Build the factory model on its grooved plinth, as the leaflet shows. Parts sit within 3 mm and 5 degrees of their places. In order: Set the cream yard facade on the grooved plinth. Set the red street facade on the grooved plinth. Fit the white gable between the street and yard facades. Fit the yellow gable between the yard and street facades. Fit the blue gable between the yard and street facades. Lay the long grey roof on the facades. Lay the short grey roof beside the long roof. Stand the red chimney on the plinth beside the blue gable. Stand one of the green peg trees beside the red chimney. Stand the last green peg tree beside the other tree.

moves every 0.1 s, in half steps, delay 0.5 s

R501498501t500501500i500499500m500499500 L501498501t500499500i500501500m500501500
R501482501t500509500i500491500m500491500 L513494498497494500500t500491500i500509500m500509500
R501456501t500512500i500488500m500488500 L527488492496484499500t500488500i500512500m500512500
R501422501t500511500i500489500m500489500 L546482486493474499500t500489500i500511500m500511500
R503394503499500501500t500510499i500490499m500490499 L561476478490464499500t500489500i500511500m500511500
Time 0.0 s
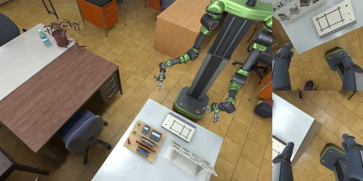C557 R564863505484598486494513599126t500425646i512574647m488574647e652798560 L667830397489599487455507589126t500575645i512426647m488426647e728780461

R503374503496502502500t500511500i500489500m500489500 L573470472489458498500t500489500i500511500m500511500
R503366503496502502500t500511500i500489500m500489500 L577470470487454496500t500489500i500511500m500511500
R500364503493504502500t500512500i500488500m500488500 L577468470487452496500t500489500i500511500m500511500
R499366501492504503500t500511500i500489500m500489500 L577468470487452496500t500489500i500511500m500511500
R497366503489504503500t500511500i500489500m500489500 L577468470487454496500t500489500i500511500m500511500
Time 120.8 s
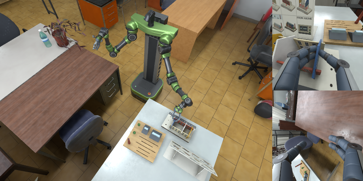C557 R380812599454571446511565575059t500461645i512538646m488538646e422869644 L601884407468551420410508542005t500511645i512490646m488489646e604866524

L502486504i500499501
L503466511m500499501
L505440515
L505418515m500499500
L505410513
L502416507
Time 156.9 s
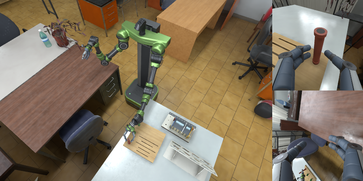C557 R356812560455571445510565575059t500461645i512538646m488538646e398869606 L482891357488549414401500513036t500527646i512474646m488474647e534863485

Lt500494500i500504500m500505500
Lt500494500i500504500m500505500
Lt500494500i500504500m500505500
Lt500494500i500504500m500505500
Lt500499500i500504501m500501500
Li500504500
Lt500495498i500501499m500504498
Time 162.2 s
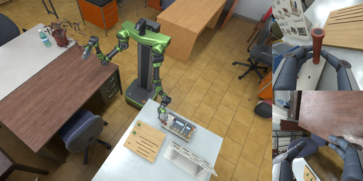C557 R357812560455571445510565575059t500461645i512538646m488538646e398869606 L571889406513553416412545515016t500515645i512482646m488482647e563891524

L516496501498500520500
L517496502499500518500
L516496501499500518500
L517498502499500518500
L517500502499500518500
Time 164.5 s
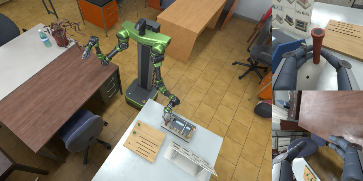C557 R357812560455571445510565575059t500461645i512538646m488538646e398869606 L581889406490553416401505514019t500517646i512481646m488481647e570890523

hold
hold
hold
hold
hold
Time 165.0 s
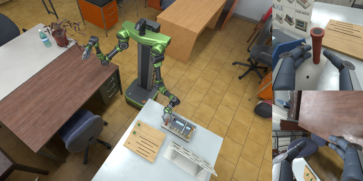C557 R357812560455571445510565575059t500461645i512538646m488538646e398869606 L581889406490553416401505514035t500526646i512474646m488474647e570890523

hold
L499500501
hold
hold
L501498501
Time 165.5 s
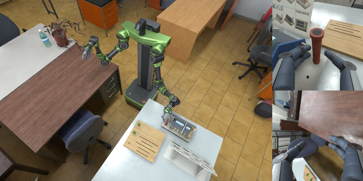C557 R357812560455571445510565575059t500461645i512538646m488538646e398869606 L581889406490553416401505514036t500527646i512474646m488474647e570890523

L501498501
hold
Lt500502500i500498501m500498500
L502486513t500505500i500495501m500495500
L502472530i500495500
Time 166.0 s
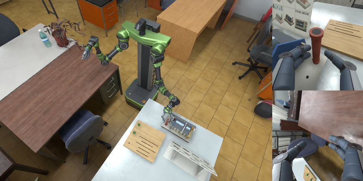C557 R357812560455571445510565575059t500461645i512538646m488538646e398869606 L581889406490553416401505514036t500527646i512474646m488474647e570890523

L495478553502500504500
L481498573503502508500
L455510572498506511500
L429506559488514513500
L403492530476522508500
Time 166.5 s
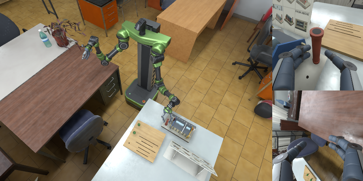C557 R357812560455571445510565576059t500461645i512538646m488538646e398869606 L581888407490553416401505514042t500530646i512472647m488471647e570890524

L390478504470526502500
L379474486467528497500
L375478479472528495500
L373496478479528497500
L372514479487526499500
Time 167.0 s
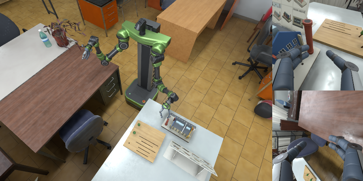C557 R357812560455571445510565575059t500461645i512538646m488538646e398869606 L572887419483550415402499519046t500532646i512469647m488469647e564893536

L373532481496524502500
L376544483504520504500
L379550483510520507500
L383550482512518505500
L402538477510516504500
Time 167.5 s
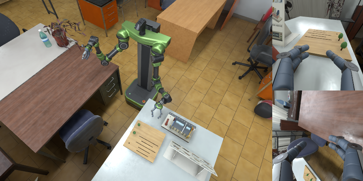C557 R356812560455571445510565576059t500461645i512538646m488538646e398869605 L549883416469534412407506535046t500532646i512469647m488469647e561894537

L425520472506512503500
L454504476
L480498487501504501500
hold
hold
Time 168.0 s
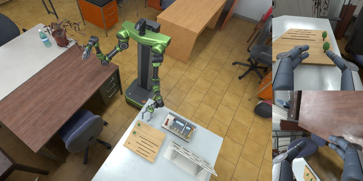C557 R356812560455571445510565575059t500461645i512538646m488538646e398869606 L520893412454535419414502550046t500532646i512469647m488469647e557893531

hold
hold
hold
hold
hold
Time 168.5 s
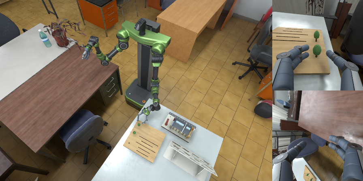C557 R356812560455571445510565575059t500461645i512538646m488538646e398869606 L512894408450537422416500554046t500532646i512469647m488469647e556892527

L503500500
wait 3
L494510489
L488522478
L482530470
L482528470
L487518479
hold
hold
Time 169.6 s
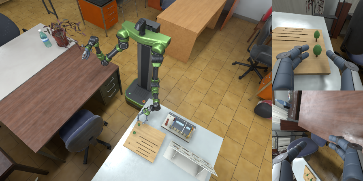C557 R356812560455571445510565575059t500461645i512538646m488538646e398869606 L512895408450537422416500554046t500532646i512469647m488469647e556892526

hold
Lt500495500i500504500m500505500
Lt500494500i500505500m500506500
Lt500494500i500505500m500506500
Lt500494500i500505500m500506500
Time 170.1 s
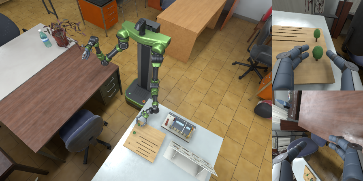C557 R356812560455571445510565576059t500461645i512538646m488538646e398869606 L509900402450537422416500554046t500532646i512469647m488469647e555890522

Lt500494500i500505500m500506500
Lt500494500i500505500m500506500
Lt500494500i500505500m500506500
Lt500499499i500505500m500501499
Lt500500499i500502500m500501499
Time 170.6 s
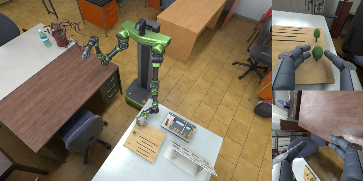C557 R356812560455571445510565575059t500461645i512538646m488538646e398869606 L509900402450537422416500554035t500526646i512474647m488475647e555890522

Lt500489496i500506498m500510497
Lt500479491i500513495m500517494
Lt500473487i500519492m500522491
L501496501t500474488
L501482501t500476489
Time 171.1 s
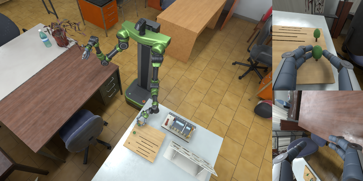C557 R356812560455571445510565575059t500461645i512538646m488538646e398869606 L509900402450537422416500554025t500521646i512480647m488479647e555890522

L506466503501498499500m500522491
L527452506500492494500
L554450512498482490500
L586458520498472485500
L608470524498464482500
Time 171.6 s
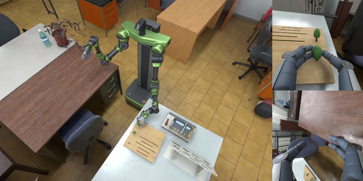C557 R356812560455571445510565575059t500461645i512538646m488538646e398869606 L509899402450537422416500554021t500518644i512480646m488480647e555890522

L623478527498458479500
L628482526498456479500
L631482526498456479500
L631484526499456477500
L630484528499456477500
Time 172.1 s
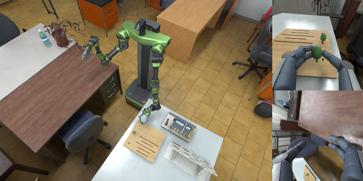C557 R356812560455571445510565575059t500461645i512538646m488538646e398869606 L521891405464540416410507542021t500518644i512480646m488480647e557892527

L630484525498456476500
L630488525498456476500
L630494525498456476500
L628506526499456477500
L623520524498458479500
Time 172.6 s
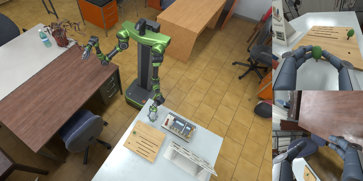C557 R356812560455571445510565575059t500461645i512538646m488538646e398869606 L546888409495542409404521516021t500518644i512480646m488480647e558894536

L594534519499468483500
L564544513498478487500
L534536507498488493500t500477490i500520492
hold
hold
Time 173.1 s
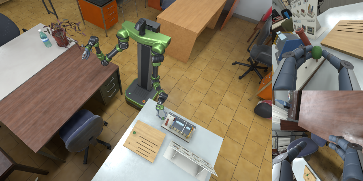C557 R356812560455571445510565575059t500461645i512538646m488538646e398869606 L574887415530539413408537485021t500518644i512480646m488480647e558895542

hold
hold
hold
L499504499504500498500
L497508497507500496500
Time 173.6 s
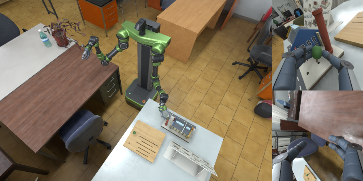C557 R356812560455571445510565575059t500461645i512538646m488538646e398869606 L585893417543535417414543474021t500518644i512480646m488480647e557895547

L497510497510498495500
L497510497510498495500
L497510497
L496510499
L496506499
L497502500497500506500
L503498503494500516500
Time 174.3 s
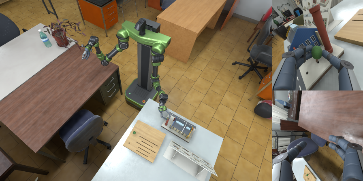C557 R356812560455571445510565575059t500461645i512538646m488538646e398869606 L584895416544537418415546475021t500518644i512480646m488480647e558895546

L512498505490500523500
L516498506488500527500
L516500506490502529500
L516500506490502529500
L516502506490500529500
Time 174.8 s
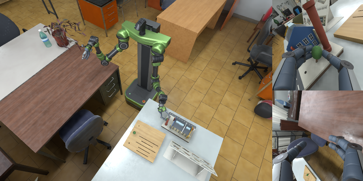C557 R356812560455571445510565575059t500461645i512538646m488538646e398869606 L583896416545539420415547475021t500518644i512480646m488480647e558895545

L516504506490500529500
L516506506490500529500
L516508506490500526500
L514512505492500520500t500478491i500521491
L510510504495500514500
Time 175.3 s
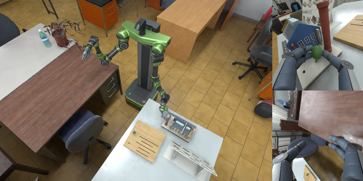C557 R356812560455571445510565575059t500461645i512538646m488538646e398869605 L585896417537540416408529473021t500518644i512480646m488480647e558895547

L506506503497500509500
hold
hold
hold
Lt500484494i500513495m500514495
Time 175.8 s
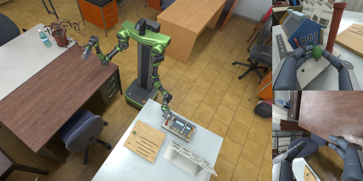C557 R357812560455571445510565575059t500461645i512538646m488538646e398869605 L588897418530540414405510472021t500518644i512480646m488480647e558895548

Lt500496499i500503499m500504499
Lt500501500i500499500m500499500
Lt500502500i500498500m500498500
Lt500503500i500497500m500497500
Lt500505500i500495500m500495500
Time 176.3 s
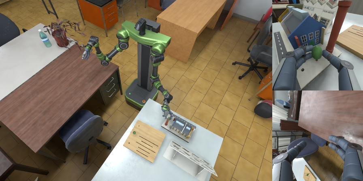C557 R356812560455571445510565575059t500461645i512538646m488538646e398869605 L589897418528541413404506471022t500519645i512481646m488480646e558895549

Lt500510500i500491500m500491500
hold
Lm500495500
hold
hold
hold
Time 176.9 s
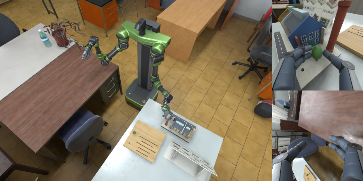C557 R356812560455571445510565575059t500461645i512538646m488538646e398869605 L589897418528541413404506471032t500524645i512476646m488475647e558895549

L502498504
L498486517
L491468530
L486442530499502501500
L475422521499504501500
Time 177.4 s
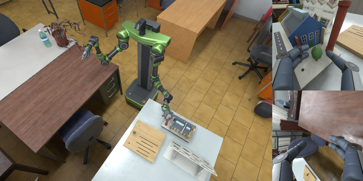C557 R356812560455571445510565575059t500461645i512538646m488538646e398869606 L589897418529541413404506471046t500532645i512469646m488469647e558895549

L449434496499514501500
L420456475499524501500
L398484457497530503500
L388502453497534503500
L385512450497534503500
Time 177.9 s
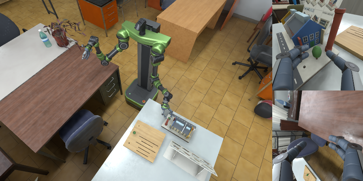C557 R356812560455571445510565575059t500461645i512538646m488538646e398869606 L587891422528540413404506472046t500532645i512469646m488469647e557895551

L385514450497536503500
L384516449496536504500
L384516449496536504500
L384516449497536503500
L384516452497536503500
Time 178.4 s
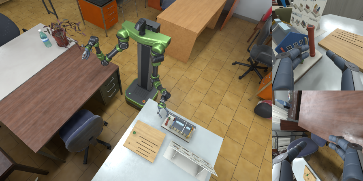C557 R356812560455571445510565576059t500461645i512538646m488538646e398869605 L568885415512540409401504489046t500532645i512469646m488469647e558895544

L384516452497534503500
L385516450497534503500
L384514449497534503500
L384514449497536503500
L386514449497536503500
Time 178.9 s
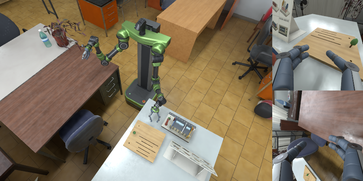C557 R356812560455571445510565575059t500461645i512538646m488538646e398869606 L543888404488538408401502514046t500532645i512469646m488469647e558893533

L389514452499534504500
L407512460499528504500
L428508469499522501500
L457504482499514501500
hold
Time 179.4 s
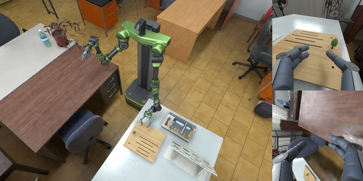C557 R356812560455571445510565575059t500461645i512538646m488538646e398869606 L520892395467536413407501536046t500532645i512469646m488469647e556890521

hold
hold
L501498501
hold
L497506494
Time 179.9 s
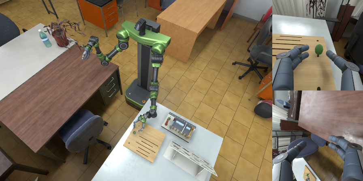C557 R356812560455571445510565575059t500461645i512538646m488538646e398869606 L501894386450534420415500553046t500532645i512469646m488469647e552884507

L490518485501500499500
L483528474
L479530470
L483524474
L490514485501500499500
L497504494
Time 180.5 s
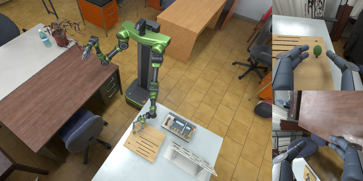C557 R356812560455571445510565575059t500461645i512538646m488538646e398869606 L500895386449534421416500554046t500532645i512469646m488469647e552883506

hold
hold
hold
Lt500496500i500504500m500505499
Lm500505499
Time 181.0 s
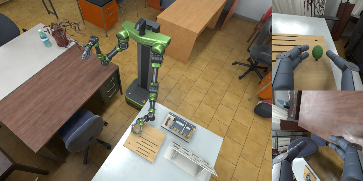C557 R356812560455571445510565576059t500461645i512538646m488538646e398869606 L496900380449535421416500554046t500532645i512469646m488469647e550880501

Lt500496500i500504500m500505500
Lt500496500i500504500m500504500
Lt500496500i500504500m500504500
Lt500496500i500504500m500504500
Lt500496500i500504500m500504500
Lt500496500i500504500m500504500
Lt500496500i500504500m500504500
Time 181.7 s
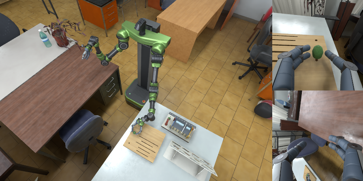C557 R356812560455571445510565575059t500461645i512538646m488538646e398869606 L496900380449535421416501554036t500527645i512473646m488474646e550880501

Lt500496500i500504500m500504500
Lt500501500i500501500m500499500
Lt500492497i500506498m500507498
Lt500482492i500513495m500514495
Lt500475489i500519493m500520493
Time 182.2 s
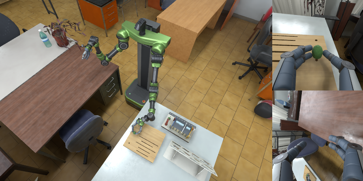C557 R356812560455571445510565575059t500461645i512538646m488538646e398869606 L496900380449535421416501554026t500522645i512479646m488479646e550880501

L501496501
L501482501t500478490i500519493m500520492
L504464501
L522450509502498504500t500479491
L543442521502494507500
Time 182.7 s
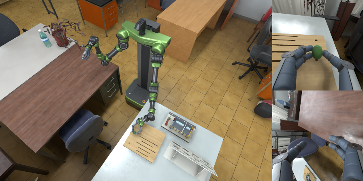C557 R356812560455571445510565575059t500461645i512538646m488538646e398869606 L496900380449535421416501554022t500519644i512480646m488480646e550880501

L575448537502490510500
L599452546503488511500
L614460554503488514500
L618462555503486514500
L620464556503486514500
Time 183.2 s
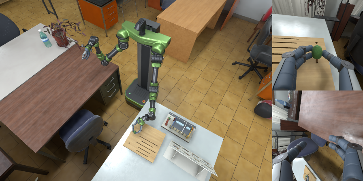C557 R356812560455571445510565576059t500461645i512538646m488538646e398869606 L499893382450535421415499553022t500519644i512480646m488480646e551881502

L620464556503486514500
L620464556503486514500
L620464556503486514500
L620464556503486514500
L620464556502486513500
